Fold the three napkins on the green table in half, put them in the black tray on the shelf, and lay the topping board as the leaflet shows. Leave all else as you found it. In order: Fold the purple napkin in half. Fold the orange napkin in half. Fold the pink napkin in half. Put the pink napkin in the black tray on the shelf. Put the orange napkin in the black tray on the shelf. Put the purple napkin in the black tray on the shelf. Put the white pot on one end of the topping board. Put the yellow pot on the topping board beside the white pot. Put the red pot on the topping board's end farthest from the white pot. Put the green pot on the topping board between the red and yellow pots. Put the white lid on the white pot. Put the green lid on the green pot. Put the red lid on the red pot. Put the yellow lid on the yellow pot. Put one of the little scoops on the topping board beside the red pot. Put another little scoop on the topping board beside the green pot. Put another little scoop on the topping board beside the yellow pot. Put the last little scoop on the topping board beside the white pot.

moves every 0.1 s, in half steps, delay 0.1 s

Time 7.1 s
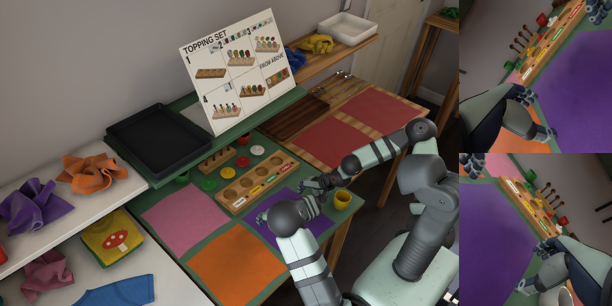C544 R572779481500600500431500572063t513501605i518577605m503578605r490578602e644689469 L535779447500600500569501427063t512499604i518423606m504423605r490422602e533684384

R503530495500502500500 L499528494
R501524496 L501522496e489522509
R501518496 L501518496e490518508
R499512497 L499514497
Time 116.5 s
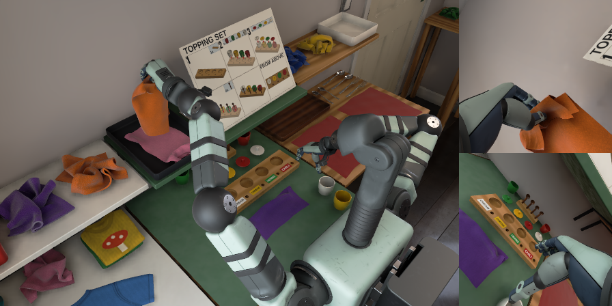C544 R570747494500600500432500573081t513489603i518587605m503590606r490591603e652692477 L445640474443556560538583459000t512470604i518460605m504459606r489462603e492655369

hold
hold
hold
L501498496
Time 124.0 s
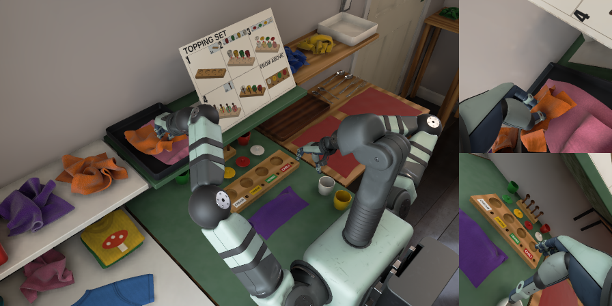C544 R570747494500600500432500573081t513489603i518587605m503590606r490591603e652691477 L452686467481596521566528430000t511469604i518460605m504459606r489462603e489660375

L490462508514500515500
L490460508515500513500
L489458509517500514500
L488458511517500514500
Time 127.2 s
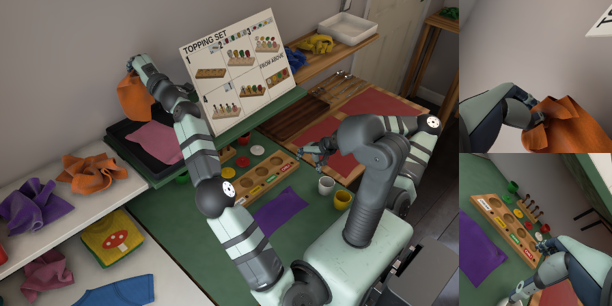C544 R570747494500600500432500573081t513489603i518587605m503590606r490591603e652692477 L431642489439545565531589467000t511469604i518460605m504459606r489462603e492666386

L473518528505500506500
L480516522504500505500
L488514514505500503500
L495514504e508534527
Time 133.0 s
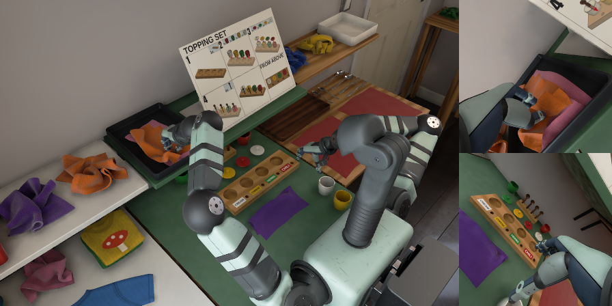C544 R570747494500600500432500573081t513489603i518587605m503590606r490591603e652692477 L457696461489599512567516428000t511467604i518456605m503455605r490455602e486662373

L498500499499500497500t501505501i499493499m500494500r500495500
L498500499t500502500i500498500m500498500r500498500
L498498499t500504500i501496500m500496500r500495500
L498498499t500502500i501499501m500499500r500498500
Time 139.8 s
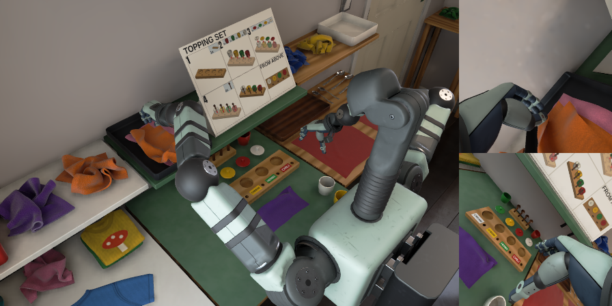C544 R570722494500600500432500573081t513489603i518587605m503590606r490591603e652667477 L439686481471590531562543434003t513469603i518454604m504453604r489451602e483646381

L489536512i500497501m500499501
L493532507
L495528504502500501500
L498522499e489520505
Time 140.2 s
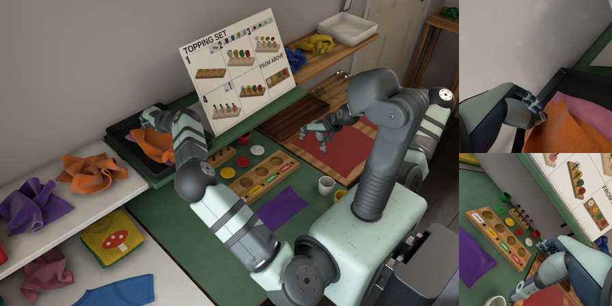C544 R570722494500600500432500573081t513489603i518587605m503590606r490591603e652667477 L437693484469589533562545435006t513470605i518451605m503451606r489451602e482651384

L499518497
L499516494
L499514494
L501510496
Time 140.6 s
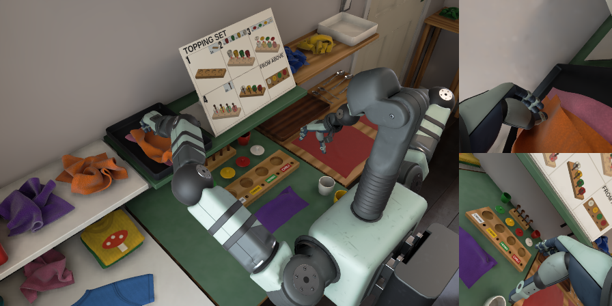C544 R570722494500600500432500573081t513489603i518587605m503590606r490591603e652667477 L436698485469589533562545435006t513470605i518451605m503451605r489451602e480654384

L502508497
hold
L499504497t500502500
hold
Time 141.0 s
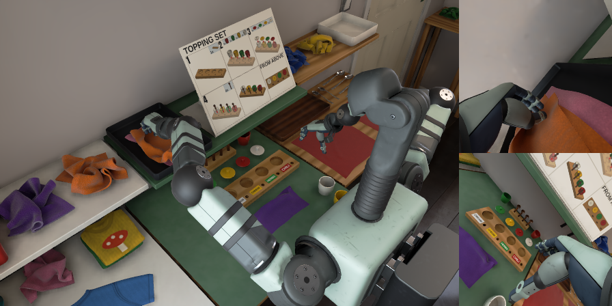C544 R570722494500600500432500573081t513489603i518587605m503590606r490591603e652667477 L437699484469589533562545436004t513468604i518451605m503451606r489451602e479654384

Lt500503501
hold
L499502497t500504501
L494502501
L491504506t500505501
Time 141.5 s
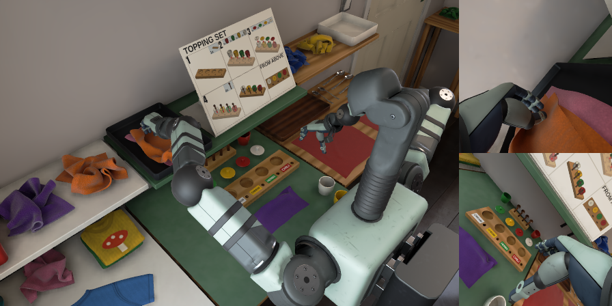C544 R570722494500600500432500573081t513489603i518587605m503590606r490591603e652667477 L436699485469589533562545436005t513469604i518451605m503451605r489451602e479654384

L488504506
L488504506
L487504508
R499498497 L488504506
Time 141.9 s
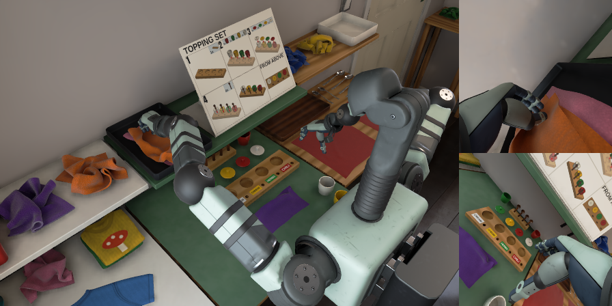C544 R570722494500600500432500573081t513489603i518587605m503590606r490591603e652667477 L434699487469589533562545436006t513470604i518451605m503451605r489451602e480656387

L488504506
L488504506t499504501
L488504506
L488504506
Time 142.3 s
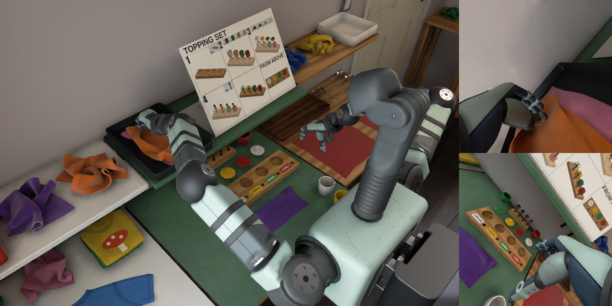C544 R570722494500600500432500573081t513489603i518587605m503590606r490591603e652667477 L432698489469589533562545436006t513470604i518451605m503451605r489451602e481657389

L487504508
L488504506
L493504503
Lt500503501
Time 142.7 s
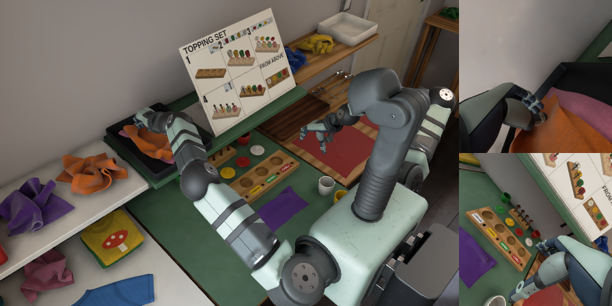C544 R570722494500600500432500573081t513489603i518587605m503590606r490591603e652667477 L430698491469589533562545436007t512471604i518451605m503451605r489451602e483659392

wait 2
L498492496
L501476496t500502501
L502464494
L507460490t500498500
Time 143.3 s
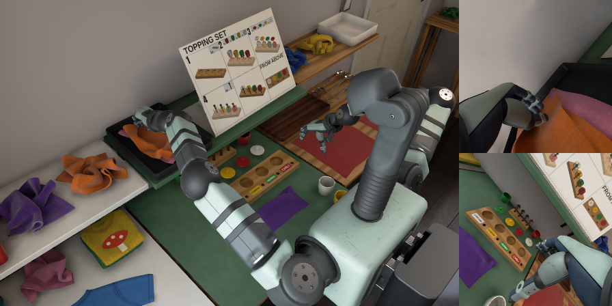C544 R570722494500600500432500573081t513489603i518587605m503590606r490591603e652667477 L429697491469589533562545435009t512473605i518451605m503451605r489451602e483659393

L514460480498500499500t500497499
L520458470495500497500
L528458459491500492500
L534460451488500489500
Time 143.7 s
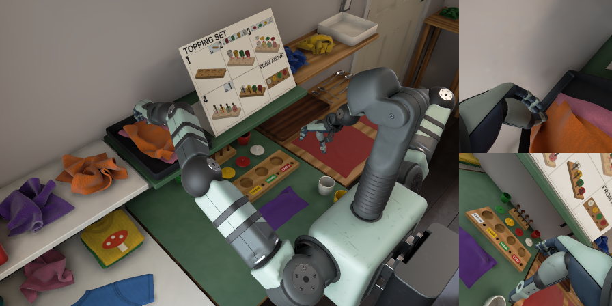C544 R570722494500600500432500573081t513489603i518587605m503590606r490591603e652667477 L432688488470590531562543435006t512470605i518451605m503451605r489451602e484653390

L537464450486500488500
L536470452489500488500
L532480457491500489500
L527486460490500490500
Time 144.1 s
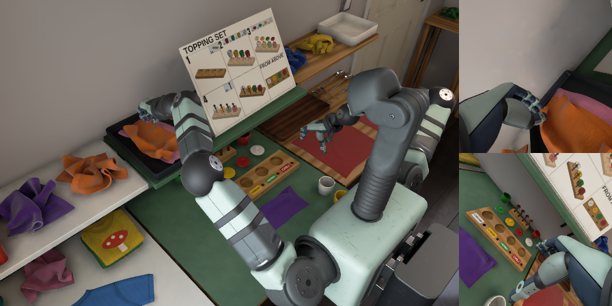C544 R570722494500600500432500573081t513489603i518587605m503590606r490591603e652667477 L440681478478595524565533431006t512470605i518451605m503451605r489451602e486644383

L525490464490500490500
L526492467490500490500e502492489
L524492468491500492500
L522494469491500492500
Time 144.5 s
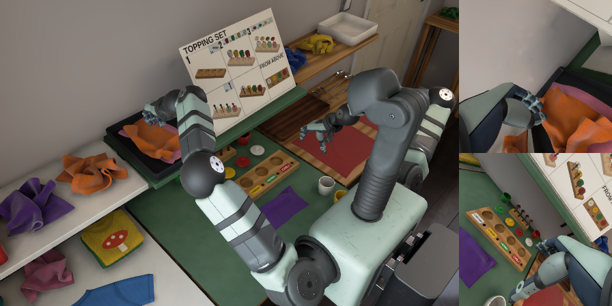C544 R570722494500600500432500573081t513489603i518587605m503590606r490591603e652667477 L446679471484597517567523429006t512470605i518451605m503451605r489451602e486640378

L519496469490500493500
L518496474492500494500
L511496484496500495500
hold
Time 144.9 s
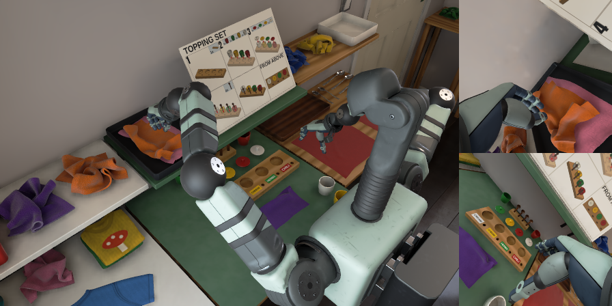C544 R570722494500600500432500573081t513489603i518587605m503590606r490591603e652667477 L450678465489599511568515428006t512470605i518451605m503451605r489451602e487638376

hold
hold
L501500496
L502500497t500502500i500499500m500499500r500499500
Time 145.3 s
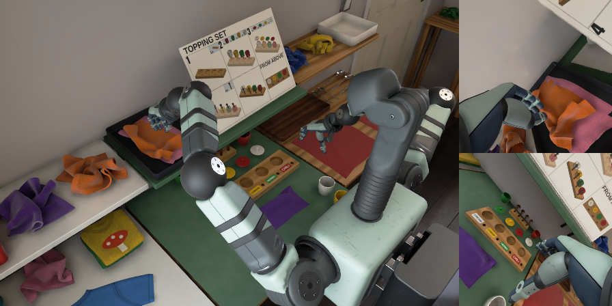C544 R570722494500600500432500573081t513489603i518587605m503590606r490591603e652667477 L451678464491599510568514428006t512470605i518451605m503451605r489451602e487638376

L501506506497500498500t500503500i500497500m500497500r500497500
L501516516492500494500t500501500i500499500m500499500r500499500
L501520520491500492500t500504500i500496500m500496500r500496500
L501520520493500493500t500501500i500499500m500499500r500499500
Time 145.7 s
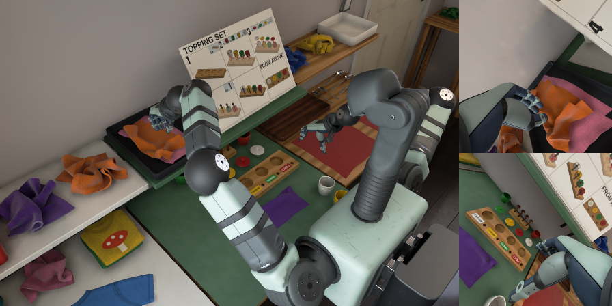C544 R570722494500600500432500573081t513489603i518587605m503590606r490591603e652667477 L451680467494600506568509428010t512472605i518449605m503450605r489449602e489639380

L501522516495500494500t500504500i500496500m500496500r500496500
L502522511495500497500t500501500i500499500m500499500r500499500
L502522508495500497500t501504500i500496500m500496500r500496500
L501524506496500495500t501501500i500499500m500499500r500499500
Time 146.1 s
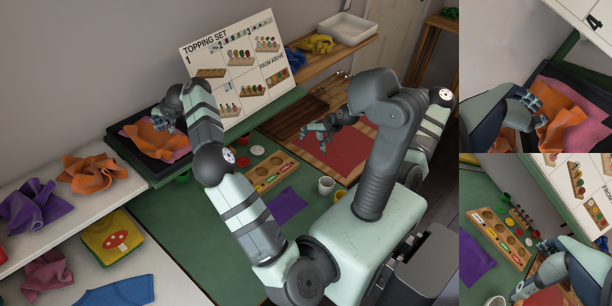C544 R570722494500600500432500573081t513489603i518587605m503590606r490591603e652667477 L452685471498600502569503427016t512475605i518446605m503447605r489446602e492642387

L501524503t500504500i500496500m500496500r500496500
L500524500498500499500t500506500i500494500m500494500r500494500
L501528498t500509500i500492500m500492500r500492500
L501530496
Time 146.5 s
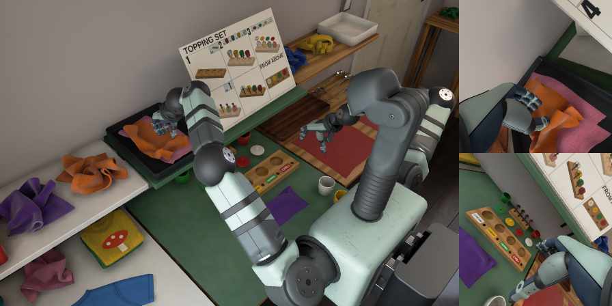C544 R570722494500600500432500573081t513489603i518587605m503590606r490591603e652667477 L452691472500600499569500427026t512480605i518441605m503441605r489441602e492645390

L501528496t500504500
L501524496
L501520496
L501516496
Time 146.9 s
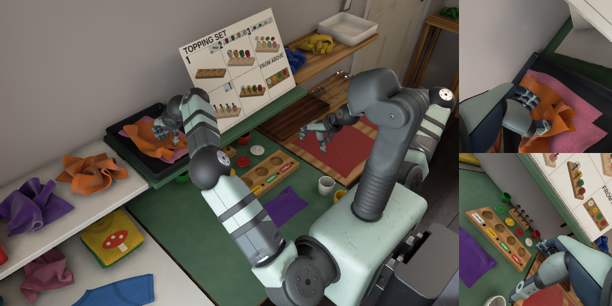C544 R570722494500600500432500573081t513489603i518587605m503590606r490591603e652667477 L452697472500600499569500427036t512485605i518437605m503437606r489436602e489647389

L501510496
L501508496
L501506496
L501504496
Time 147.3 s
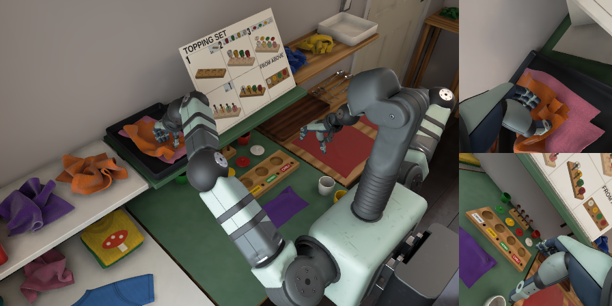C544 R570722494500600500432500573081t513489603i518587605m503590606r490591603e652667477 L452699472500600499569500427036t512485605i518437605m503437606r489436602e488648389

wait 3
Lt500503500i500497500m500497500r500497500
L501502496t500504500
hold
hold
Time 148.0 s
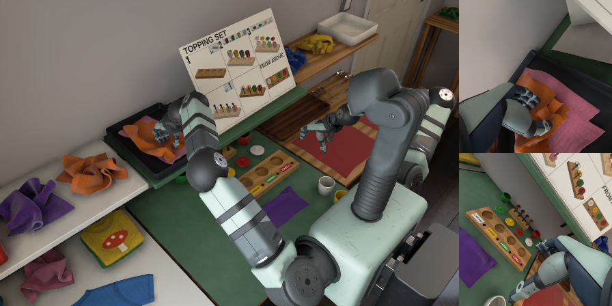C544 R570722494500600500432500573081t513489603i518587605m503590606r490591603e652667477 L452699472500600500569500427039t512486604i518435605m503435605r489434602e488648389

L501500496t501505500i500498500m500498500r500498500
L502500494t501506500i500496500m500497500r500497500
Lt501507500
hold
Lt500505500i500497500m500497500r500498500
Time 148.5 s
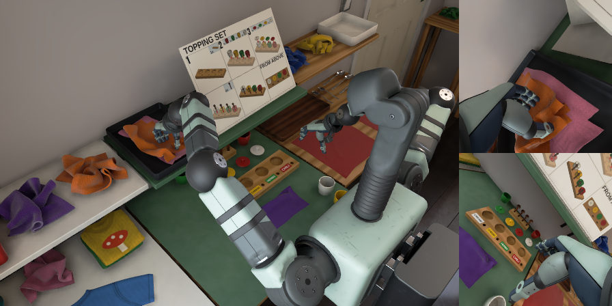C544 R570722494500600500432500573081t513489603i518587605m503590606r490591603e652667477 L452699472500600499569500427046t513491604i518431605m503432605r489431602e488648388

L501500496t500505500i500496500m500496500r500497500
Lm500496500r500498500
L501500496m500496500
Lt500504499i500496499m500494499r500497500
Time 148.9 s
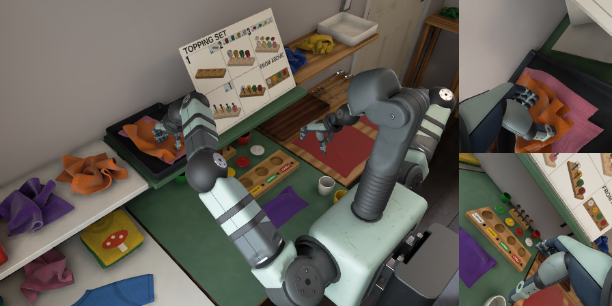C544 R570722494500600500432500573081t513489603i518587605m503590606r490591603e652667477 L452699472500600499569500427054t513495604i518428605m503429605r489429602e487647388

L502500494
Lt500506499i500495500m500494500r500495500
Li500498501m500498501
Lt499504500
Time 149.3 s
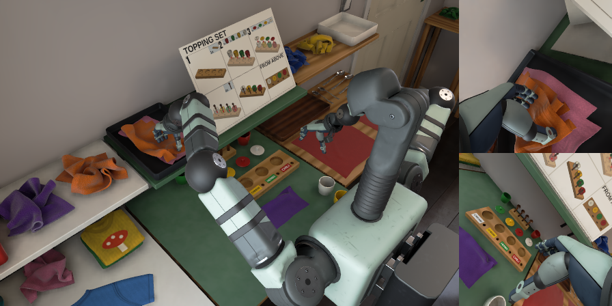C544 R570722494500600500432500573081t513489603i518587605m503590606r490591603e652667477 L452700471500600499569500427062t513499604i518424605m503423605r489425602e487647388

L501500496i500501500m500501500
L501500496t500500501i500498500m500498500r500497500
Lt500499501m500497500
L502500494t500500501i500496500m500495500r500496500
Lt500502500i500496500m500494500r500497500
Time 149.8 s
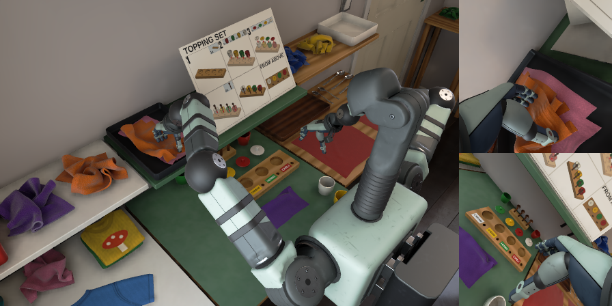C544 R570722494500600500432500573081t513489603i518587605m503590606r490591603e652667477 L452699471500600500569500427067t512502604i518422606m503422605r489421602e487647388

L502500494
Lt500503500i500499500
Lt500505500i500498500m501495500r500497500
Lt501505500i500498500
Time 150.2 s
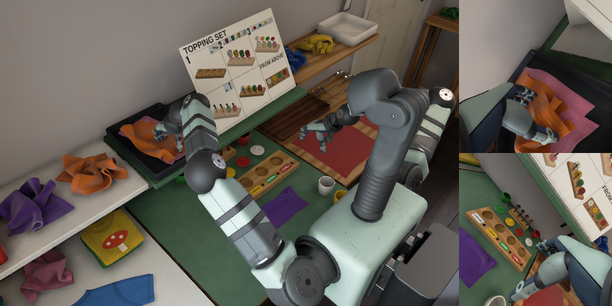C544 R570722494500600500432500573081t513489603i518587605m503590606r490591603e652667477 L453699471500600499569500427073t512503605i518418606m503417605r489418602e487647387

L501500496t501505499i500496500m500494500r500496500
Lt500502499m500495499r500496500
L502500494t500502499i500496499m500494499r500495500
Lt500502499m500495499
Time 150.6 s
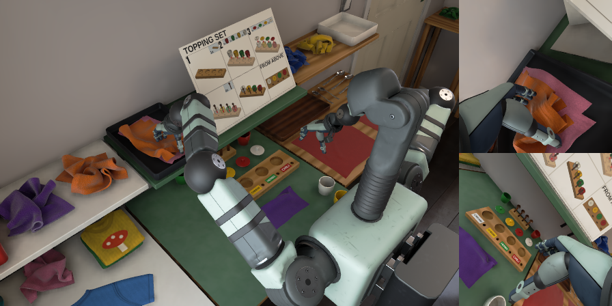C544 R570722494500600500432500573081t513489603i518587605m503590606r490591603e652667477 L453700471500600500569500427081t513509604i518414605m504411605r489414602e487647387

Li500498499m500499500
L502498497m500502501
Lm500503501
hold
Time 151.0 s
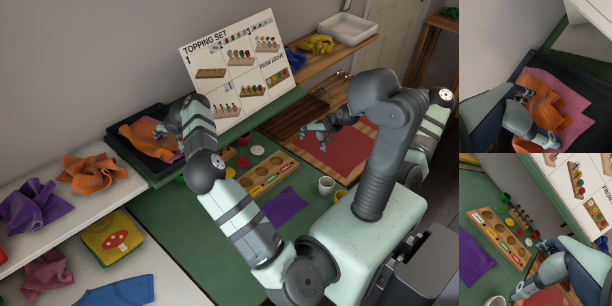C544 R570722494500600500432500573081t513489603i518587605m503590606r490591603e652667477 L453700471500600500569500427081t513510603i518413605m504408605r489410602e487647387

L501500496
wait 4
Lm499501500
hold
Li500496498
Li500495498m500501500
hold
Li500496499
Li500497499m500501500
hold
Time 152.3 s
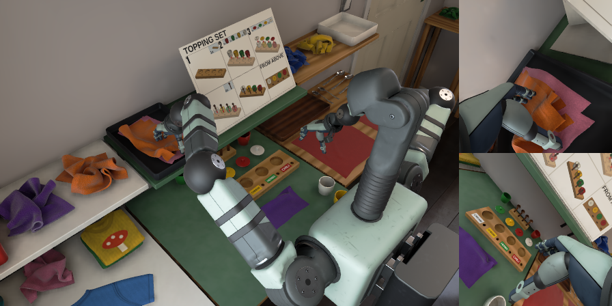C544 R570722494500600500432500573081t513489603i518587605m503590606r490591603e652667477 L453700471500600500569500427081t513511603i518413605m503410605r489410602e487647387

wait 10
Lm501501501
hold
hold
hold
hold
hold
hold
hold
hold
hold
Lm500500499
hold
hold
Lm499500500
hold
hold
hold
hold
hold
Lm500501501
hold
Lm501501501
hold
hold
hold
hold
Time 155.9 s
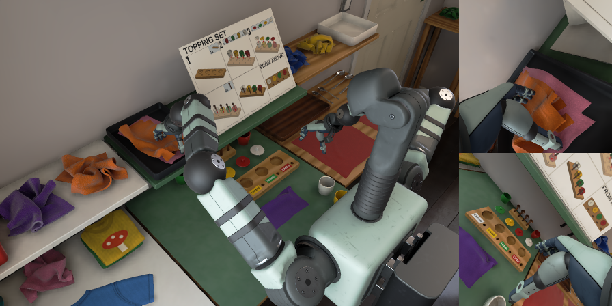C544 R570722494500600500432500573081t513489603i518587605m503590606r490591603e652667477 L453699471500600500569500427081t513511603i518410604m504411606r489410602e487647387

Lm500501500
L499500497
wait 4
Lm500500499
hold
hold
L501500496m500499500
L501492496
L499476494
L499464494
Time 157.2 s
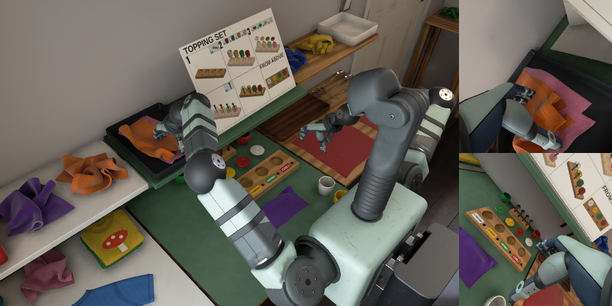C544 R570722494500600500432500573081t513489603i518587605m503590606r490591603e652667477 L453699471500600499569500427081t513511603i518410604m504410605r489410602e487647387

L499460494
L497462493t500498501i500502501m500503501r501502500
L497462491502500501500
L496464485t500496501i500503501m500504500r500503500
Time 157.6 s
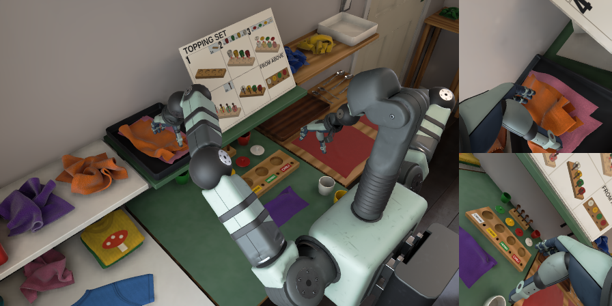C544 R570722494500600500432500573081t513489603i518587605m503590606r490591603e652667477 L453691470500600500569500427081t513510603i518411604m504411605r489412602e490644387

L493464478503500502500t500494502i500501500m500501500r500502500
L492464473505500503500t500485502i500505501m500502500r500504500e490490476
L493464468507500505500t500497500i500501500m500502500r500502500
L492464465507500505500t500498499i500501499m500505500r500504500
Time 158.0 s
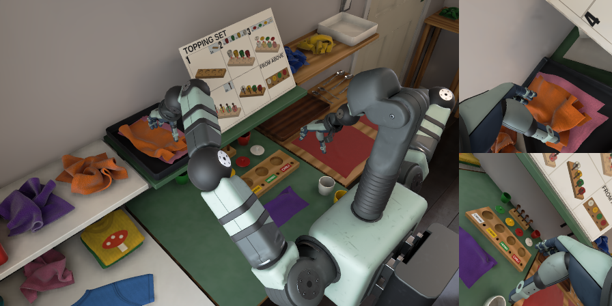C544 R570722494500600500432500573081t513489603i518587605m503590606r490591603e652667477 L451683466498600502569503427072t513500606i518418606m504414605r490415602e489641383

L492466463505500506500i500498499m500505500r500503500
L496472468504500505500i500498499
L498486482i500497498
Li500497498
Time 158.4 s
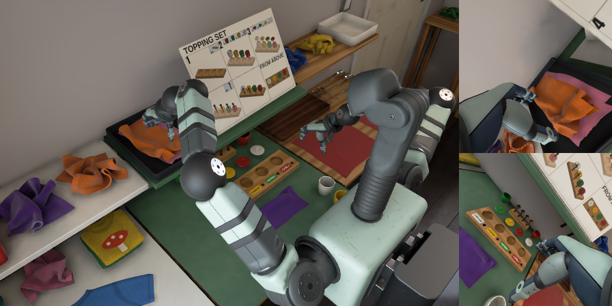C544 R570722494500600500432500573081t513489603i518587605m503590606r490591603e652667477 L450677460494600506568509428069t513501604i517421607m504419605r490418602e487637375

hold
Li500496498
hold
Li501496498
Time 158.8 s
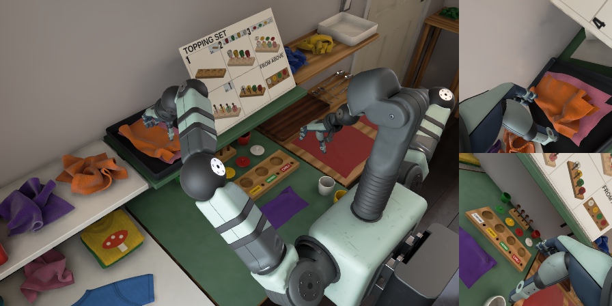C544 R570722495500600500432500573081t513489603i518587605m503590606r490591603e652667477 L450677460494600506568508428069t513501604i517421607m504419605r490418602e487637375

L499496494i501496498
hold
Li500496498
Li500496498
hold
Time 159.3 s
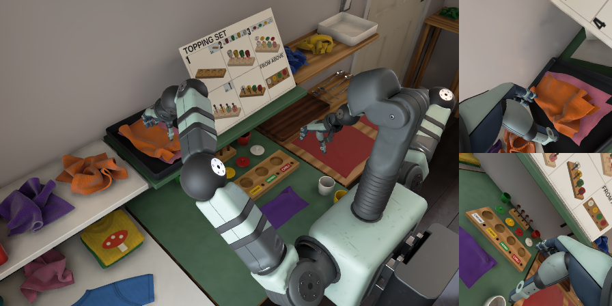C544 R570722494500600500432500573081t513489603i518587605m503590606r490591603e652667477 L450677460494600506568508428069t513501604i518420607m504419605r490418602e487637375

L504500491t500499500i500494498m500501500r500501500
L520500475i500497498r500502500
L538500458500502500500t500498500m500503500r500503500
L546500451500506500500i500498499
L547502453501508498500t500498500i500499498m500503500r500503500
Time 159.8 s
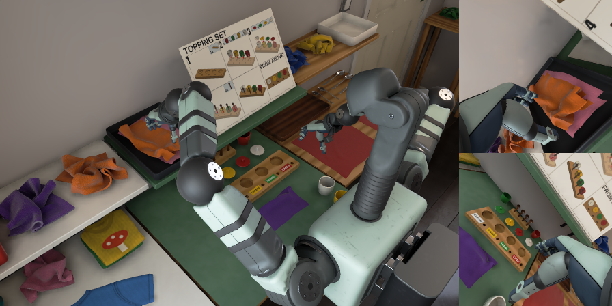C544 R570722495500600500432500573081t513489603i518587605m503590606r490591603e652667477 L454677456494600506568508427067t513500604i517420607m504420605r490420602e486635369

L545504456501508498500i500502498
L544508460500510500500t500494501i500497499r500501500
L541508465500512500500t500481499i500502501m500506499r500502500
L539508468500512500500t499497500i500501500m500503500r500503500
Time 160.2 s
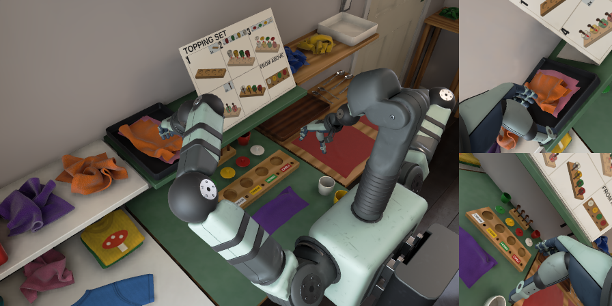C544 R570722494500600500432500573081t513489603i518587605m503590606r490591603e652667477 L463678447494600507563509423063t513498604i517421606m504423605r490423602e483634358

L537508472498512499500i500504499e487508474
L536512476498514499500i500505499
L532518481499516497500t500504500
L532524486501518498500
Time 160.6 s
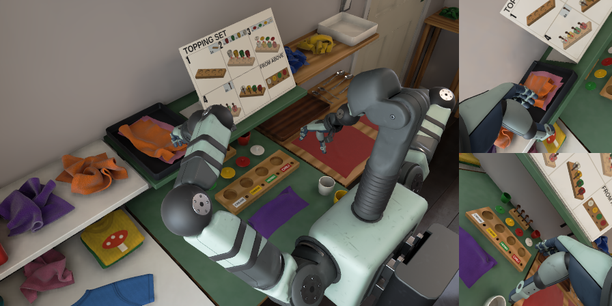C544 R570722494500600500432500573081t513489603i518587605m503590606r490591603e652667477 L471680442495600507556509417056t512493604i517424605m504426605r490426602e481635352

L532534488500520500500
L535542492498524499500
L535552495498528499500
L534558499498530499500
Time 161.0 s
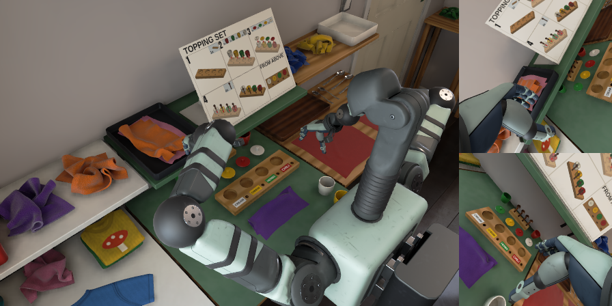C544 R570722494500600500432500573081t513489603i518587605m503590606r490591603e652667477 L478687440496600507542508410056t512495604i517426606m504426605r490426602e478638348

L535564502498530499500
L537568503498530499500
L535568505498530499500
L537568506498532499500e475540519
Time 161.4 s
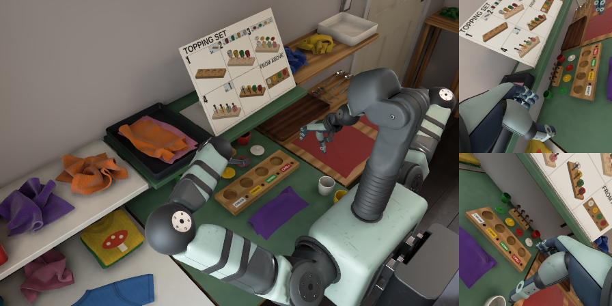C544 R570722494500600500432500573081t513489603i518587605m503590606r490591603e652667477 L486701441498600506521507403056t512495604i517426606m504426605r490426602e473644349

L536566508498530499500
L533560508498528499500
L535558509498528499500
L536556511500526500500
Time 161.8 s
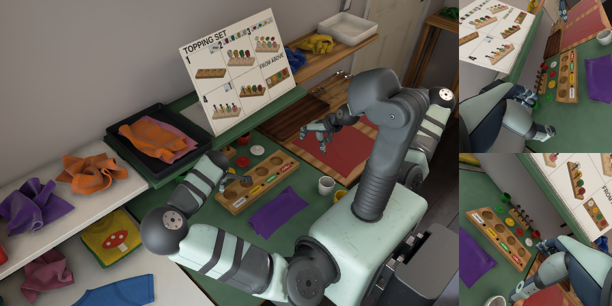C544 R570722494500600500432500573081t513489603i518587605m503590606r490591603e652667477 L493715443500600505499505400056t512495604i517426606m504426605r490426602e469651354

L540556513500526500500
L541558514498526499500
L539558517498526499500
L540556520500528500500
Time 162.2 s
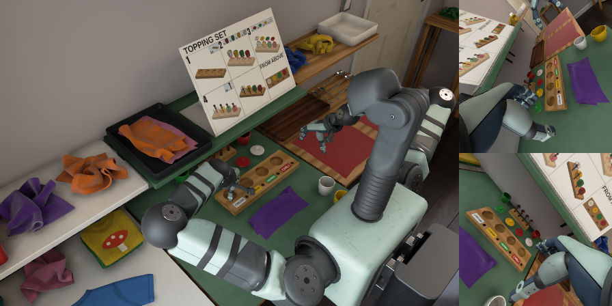C544 R570722494500600500432500573081t513489603i518587605m503590606r490591603e652667477 L502728446501600503479503402056t512495604i517426606m504426605r490426602e467657361

L544558521499528502500e502540553
L544558521499526502500
L541556521500526500500
L540556520500526500500
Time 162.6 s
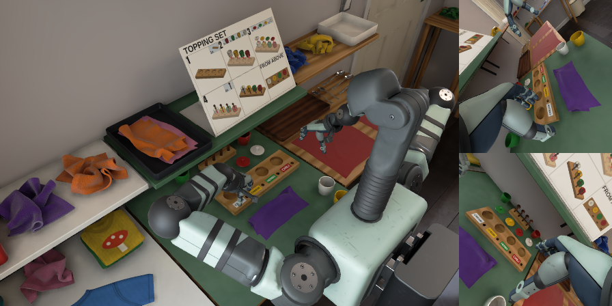C544 R570722494500600500432500573081t513489603i518587605m503590606r490591603e652667477 L511741452500600502460502408056t512495604i517426606m504426605r490426602e468665372

L538554519499522502500
L535552517499520502500
L532550517500520500500
L529548515500520500500
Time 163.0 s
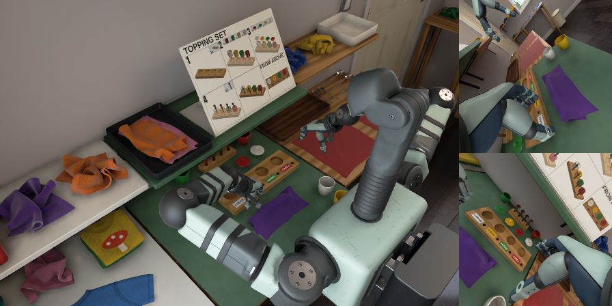C544 R570722494500600500432500573081t513489603i518587605m503590606r490591603e652667477 L519753456500600501445500417056t512495604i517426606m504426605r490426602e472672383

L525546513500516500500
L520544509500514500500
L517542507500512500500
L514538505500510500500e514532522
